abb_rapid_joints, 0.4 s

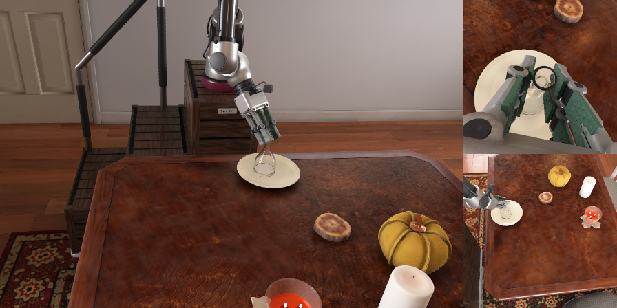R joints 100 26 134 114 32 28, 326 -539 134, 39 -58 -71, -83 -56 0, 23. Camera 15 -1547 695, 17 84 -52, 99 -16 7
MoveAbsJ [100.2,26.1,133.8,113.6,32.3,27.8], vmax, fine, tool0;
g_MoveTo 22.5;

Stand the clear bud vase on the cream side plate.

MoveAbsJ [100.3,26.1,133.8,113.8,32.3,27.4], vmax, fine, tool0;
g_MoveTo 54.7;
